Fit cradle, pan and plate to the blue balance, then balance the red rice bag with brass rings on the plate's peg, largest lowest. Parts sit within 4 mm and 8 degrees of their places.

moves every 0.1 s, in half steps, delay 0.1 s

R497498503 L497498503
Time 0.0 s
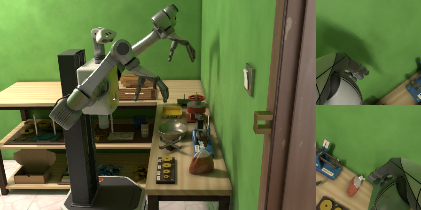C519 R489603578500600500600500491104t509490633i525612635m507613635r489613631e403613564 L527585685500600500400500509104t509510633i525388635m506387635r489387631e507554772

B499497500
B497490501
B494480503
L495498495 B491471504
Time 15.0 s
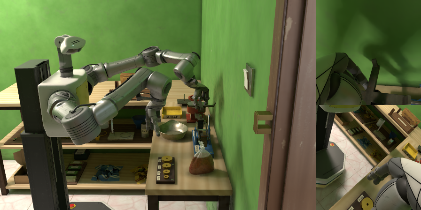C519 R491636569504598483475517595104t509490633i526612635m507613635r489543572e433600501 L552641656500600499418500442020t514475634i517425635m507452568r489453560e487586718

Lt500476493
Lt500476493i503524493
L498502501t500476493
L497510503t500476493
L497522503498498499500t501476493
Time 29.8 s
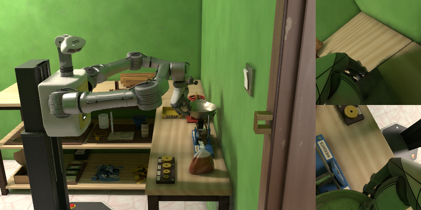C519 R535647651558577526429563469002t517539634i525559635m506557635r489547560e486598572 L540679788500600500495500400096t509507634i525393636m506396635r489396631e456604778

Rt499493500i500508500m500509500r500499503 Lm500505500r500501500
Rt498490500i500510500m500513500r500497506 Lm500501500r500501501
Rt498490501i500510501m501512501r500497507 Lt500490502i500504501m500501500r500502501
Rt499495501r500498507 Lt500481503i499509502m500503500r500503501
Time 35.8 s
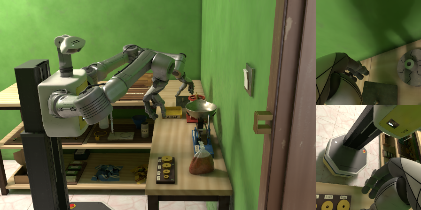C519 R498623579534594499421529554028t515529635i526572635m507573636r489543571e443586509 L538661770480592533415501448104t509510633i525388635m506388636r489387632e450592780

L493504496512532508500
L493506496515532506500
L493506496515532504500
L493506496514532504500
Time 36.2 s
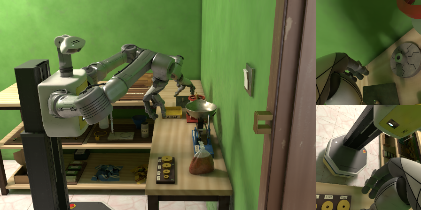C519 R498623579534594499421529554028t515529635i526572635m507573636r489543571e443586510 L537662770485588546405500468104t509510633i525388635m506387636r489387632e448592782

L490506497514532504500
L490508497514532502500
L491508495514532502500
L491508495514530502500
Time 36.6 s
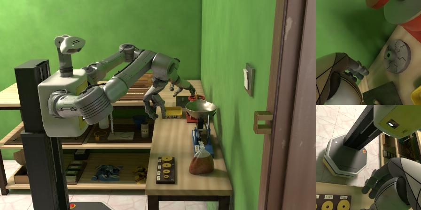C519 R498623579534594499421529554028t515529635i526572635m507573636r489543571e443586510 L536664770496582558400500492104t509510633i525388635m506387636r489387632e444592784

L490510497511522499500
L492508498506514500500
hold
L498498499500502500500
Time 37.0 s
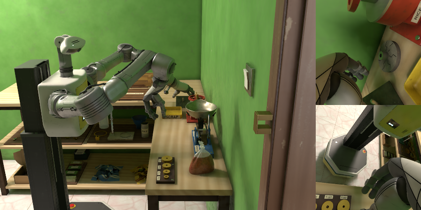C519 R498623579534594499421529554028t515529635i526572635m507573636r489543571e443586510 L535665769505577563400500507104t509510633i525388635m506387636r489387632e441592786

L498498499
hold
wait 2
L498498501
hold
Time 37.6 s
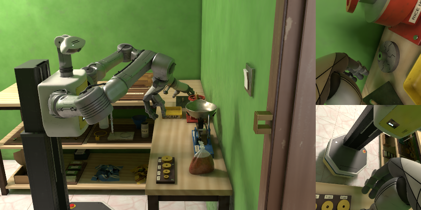C519 R498623579534594499421529554028t515529635i526572635m507573636r489543571e443586510 L535666770505577563400500507104t509510633i525388635m506387636r489387632e441592786

hold
L500506508
L503518519
L506532533
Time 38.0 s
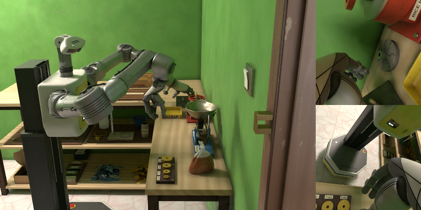C519 R498623578534594499421529554028t515529635i526572635m507573636r489543571e443586510 L536668772505577563400500507104t509510633i525388635m506387636r489387632e441593786

L506542541
L505540536500500500500
L503532528
L501524521
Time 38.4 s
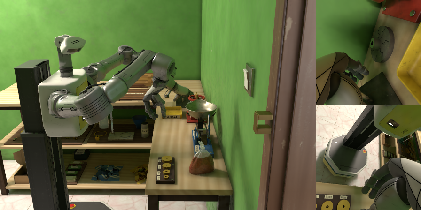C519 R498623579534594499421529554028t515529635i526572635m507573636r489543571e443586510 L537676780504578563400499507104t509510633i525388635m506387636r489387632e441596787

L498520516
L497510510
hold
hold
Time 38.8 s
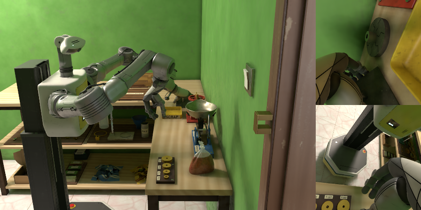C519 R498623579534594499421529554028t515529635i526572635m507573636r489543571e443586510 L537679782504577563400500507104t509511633i525388635m506387636r489387632e441597787

hold
L496494493499498502500
L495490488499498504500e510490492
L496492491
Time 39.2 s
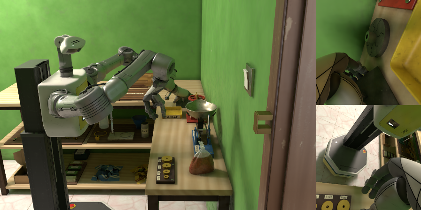C519 R498623579534594499421529554028t515529635i526572635m507573636r489543571e443586510 L537679781503578563400498506104t509510633i525388635m506387636r489387632e442596786

hold
hold
hold
Lt501495501i500506501m500503500r500504500
Lt501493501i500508501m500505500r500505500
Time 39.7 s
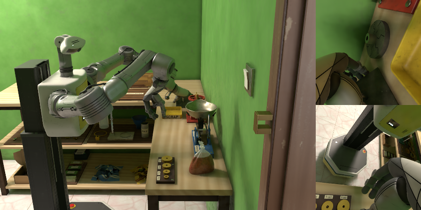C519 R498623579534594499421529554028t515529635i526572635m507573636r489543571e443586510 L537679781502578563400498506104t509509633i525389635m506388636r489387632e442596786

hold
Lt501496500i500504500m500504500r500504500
Lt500501500i500499500m500504500r500504500
Lm500504500
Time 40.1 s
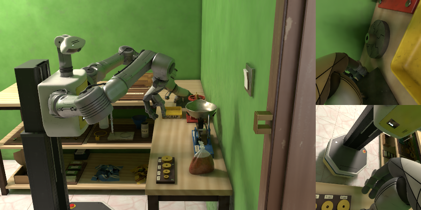C519 R498623579534594499421529554028t515529635i526572635m507573636r489543571e443586510 L537679781502578563400498506094t510505634i525395635m506394636r489394632e442596786

Lm500504500r500504500
Lm500504500r500499500
Lm500499500r500499500
Lt500491502i500505501m500501500r500501500
Lt500482503i500509502m500504500r500501500
Lt500476502i499513502m500507500r500502500
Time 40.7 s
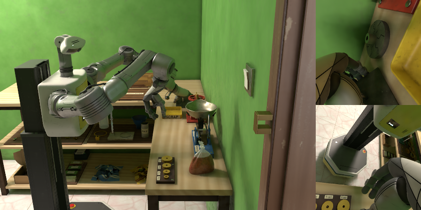C519 R498623579534594499421529554028t515529635i526572635m507573636r489543571e443586510 L537678781502578563400498506092t510504634i525395636m506396636r489394632e442596786

Lt500478502r500503500
Lt500479501r500504500
L492492498t500480501
L484484500t499480501r500505501
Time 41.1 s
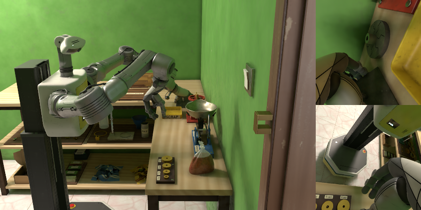C519 R498623579534594499421529554028t515529635i526572635m507573636r489543571e443586510 L537678781502578563400498506090t510502635i525395636m506397636r489394631e441596786

L476472496t499480501
L475460485t499480501
L478444467498498499500t499480501
L484430446496498501500t499480501r500503500
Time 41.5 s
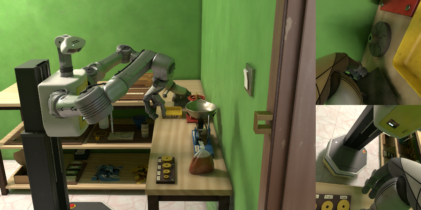C519 R498623579534594499421529554028t515529635i526572635m507573636r489543571e443586510 L532673779503578562400498506090t510502634i525396636m506397636r489395632e437592788

L487420432494500500500t499480501
L491418427490500499500t499480501
L491418425489498501500t499480501r500504501
L491418425489498501500t499480502
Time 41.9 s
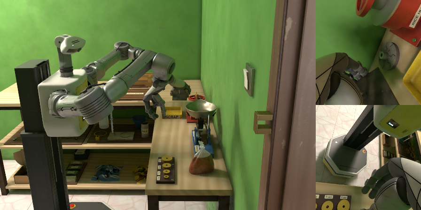C519 R498623579534594499421529554028t515529635i526572635m507573636r489543571e443586510 L529654762502582557400499506089t510502634i525396636m506398636r489395631e437587787

L492418423489500501500t499480502
L493418426489500501500t499480502r500503500
L493418426487500501500t499479501
L492420423487500501500t499479501i500511501
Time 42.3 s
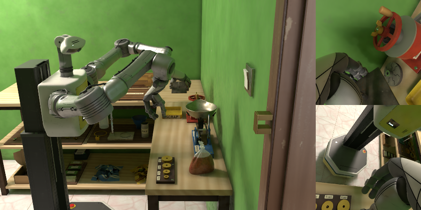C519 R498623579534594499421529554028t515529635i526572635m507573636r489543571e443586510 L528640748502586551400499506090t510503634i525396636m506398636r489395632e440582783

L492424421489500501500t499479501r500504500e534470468
L496430416489498501500t498480501e539470463
L497442410487498501500t498479502e544476460
L499456404487500501500t498479502r500505501
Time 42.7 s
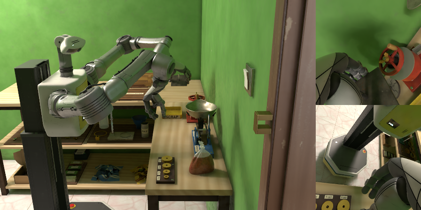C519 R498623579534594499421529554028t515529635i526572635m507573636r489543571e443586510 L527625730501591543400499505089t510503634i525396636m506398636r489395631e447576776

L502470401489500501500t498479502
L503482397489500501500t498479501
L503490395490500499500t498479501i499510501r500504500
L503494395488500499500t498479501
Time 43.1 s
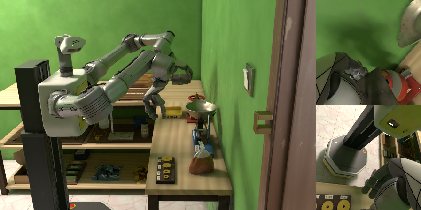C519 R498623578534594499421529554028t515529635i526572635m507573636r489543571e443586510 L528620708500594535400498505089t510503634i525396636m506398636r489395631e459573765

L503496395487500501500t498479501
L505498398487500501500t498479502r500505501
L505498398488500499500t498479502
L505496398488500499500t498479502e543494427
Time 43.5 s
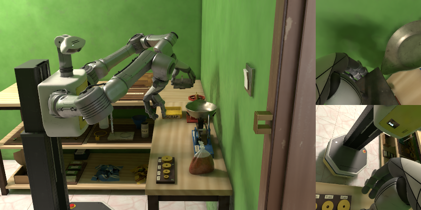C519 R498623578534594499421529554028t515529635i526572635m507573636r489543571e443586510 L530620684499597526400498505089t510503634i525396636m506398636r489395631e470573750

L507498398490500499500t498479501r500504501
L509502399490500499500t498479501
L512508400488500499500t498479501
L516514401486500498500t498480502r500503500
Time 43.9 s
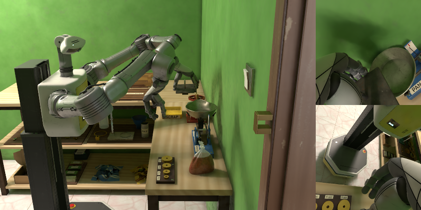C519 R498623578534594499421529554028t515529635i526572635m507573636r489543571e443586509 L532621661499598519400498505089t510503634i525396636m506398636r489395632e479573733

R498498501 L521520406488500499500t498480502
L525524407488500499500t498480502
L527528408488500499500t498479501r500504501
L528530410488500499500t498479501
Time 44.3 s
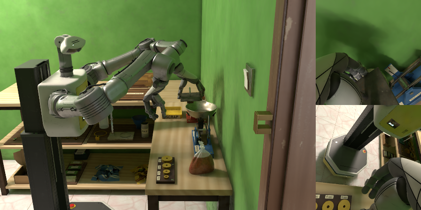C519 R498623578534594499421529554028t515529635i526572635m507573636r489543571e443586509 L538626639499600510400498504089t510503635i525396636m506398636r489395631e485577716

L528530410488500499500t498479501
L528530410486500498500t498480501r500503500
L527528414488500499500t498480502
L526526420492500498500t498480502
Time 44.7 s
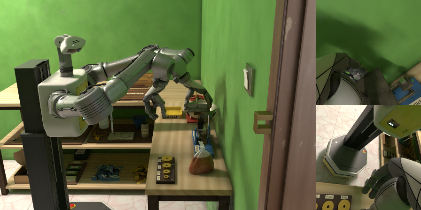C519 R498623578534594499421529554028t515529635i526572635m507573636r489543571e443586509 L545635616498600500400498504089t510503634i525396636m506398636r489395632e488584699

L522520435495500497500t498480502r500504501
L514512456497500497500t498480501
L508504479t498480501
Lt498480501r500503500
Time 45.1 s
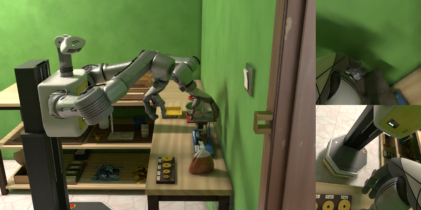C519 R498623578534594499421529554028t515529635i526572635m507573636r489543571e443585510 L549639605498600499400498504089t510503634i525396636m506398636r489395632e488588687

Lt497480501
Lt497480502
L498496501t497480502r500504501
L498502501t497480501
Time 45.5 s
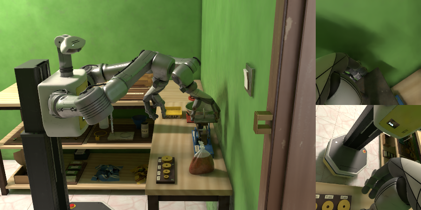C519 R498623578534594499421529554028t515529635i526572635m507573636r489543571e443586510 L549639605499600498400499504089t510503634i525396636m506398636r489395631e488588687

L497512503498498499500t497480501
L497522505t497480501r500503500
L497532505498498499500t497480501
L497536503498498499500t497480501
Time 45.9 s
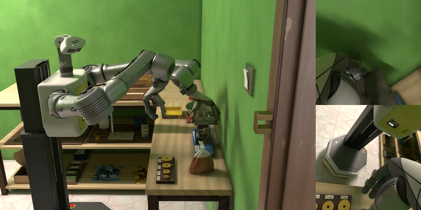C519 R498623578534594499421529554028t515529635i526572635m507573636r489543571e443586510 L549643605499600497400499503089t510503634i525396636m506398636r489395632e488591688

L498536501t497480501r500504500
L498530501t497480501
L497524503t497480501
L498516501t497480501r500504501
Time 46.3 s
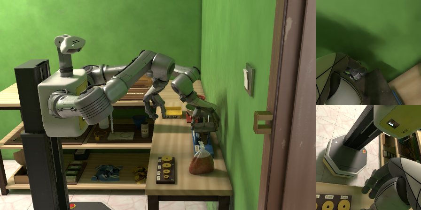C519 R498623578534594499421529554028t515529635i526572635m507573636r489543571e443585510 L549652605499600497400499502089t510502634i525396636m506399636r489396631e489594688

Lt497480501i499511502
Lt497480501
Lt497480501m501504500r500503500
Lt497480501
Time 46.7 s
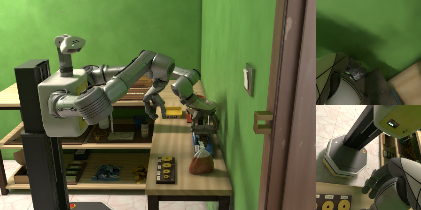C519 R498623578534594499421529554028t515529635i526572635m507573636r489543571e443586510 L549653605499600497400499502089t510502634i525396636m507399636r489396632e489595688

Rt500498500i500503500m500502500 L497500503t498490501i500506501m500502500r500501500
Rt499494500i500506500m500506500 L497498503t500501500i500501500m499500500r500500501
R504502501500502500500t499491500i500509500m500509500 Li500499500
R511506499502504501500t498489500i500511500m500511500 L498494501m500499500r500499500
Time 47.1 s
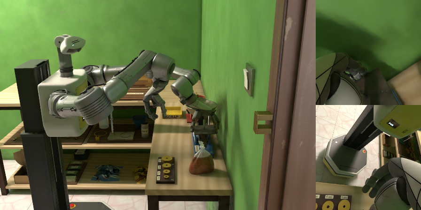C519 R498624578534594499421529555042t514522635i526580636m507580636r489543571e443586510 L549653605499600497400499502092t510505634i525394636m506398636r489395632e489595688

R524514494503510503500t498489499i500511500m500511500 L498490501t500500501i500499500
R540522490507520504500t498490499i500510500m500510500 L498482501t500500501m500498500r500498500
R547528486511528505500 L495472505t500503500i500499501m500494500r500495500
R550530484512530503500 L491460512t499504499i500495500m500489500r500494500
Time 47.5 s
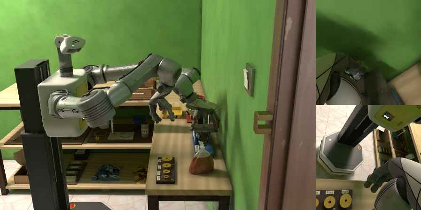C519 R506628576530595500428523566063t512511634i526591636m507591636r489543571e445589510 L549650605499600497400499503096t509506634i525392636m506395636r489392632e489593688

R549530486512530503500 L477450525i500495499m500489499
R547528488512528501500 L461446545500504500500
R549528488512530501500e508518502 L449444559500506500500m500500499r500499499
R549530486512530501500 L443446567m500502500
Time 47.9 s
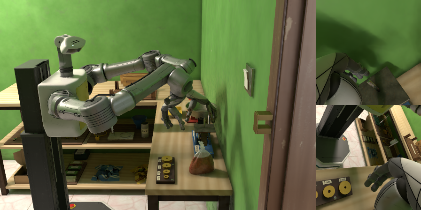C519 R517636572527596502445514582065t512510634i526591636m507592636r489543571e447594510 L542638613500600496400500505104t509510633i525389635m506385635r489388632e488585700

R550528484513530499500 L440454571501506502500
R548530484513530497500 L437460574501506502500
R547530486513530497500 L434468575501506502500m500501500
R547530486513530497500 L434474577502506501500
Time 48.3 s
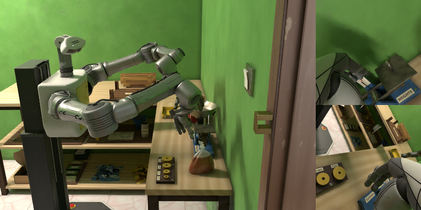C519 R530643568528596506467504594065t512510634i526591636m507592636r489543571e448599509 L527629631500600496400500509104t509510633i525389635m506387635r489387631e485579719

R542526489511524497500 L431480579501506502500
R529518491505514497500 L431482579503506503500
R516508496 L431484579503506503500
R504502501501502498500 L431484579501506502500
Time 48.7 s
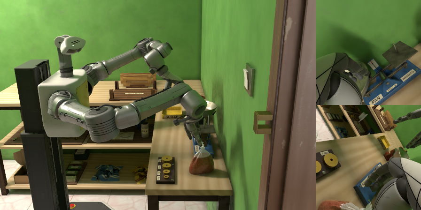C519 R536647566529595507476500597065t512510634i526591636m507592636r489543571e449602510 L512626647500600497401500514104t509510633i525389635m506387635r489387631e478575737

L434484577501506502500
L440486571
L451490557501502502500
L467492539502502501500
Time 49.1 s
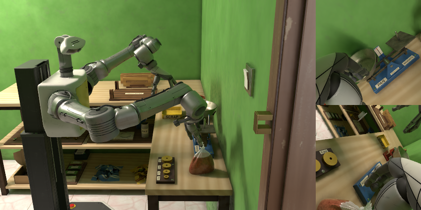C519 R536647567530595507477500597065t512510634i526591636m507592636r489543571e449603510 L502623660500600498401500516104t509510633i525389635m506387635r489387631e469574752

L480496521
hold
hold
hold
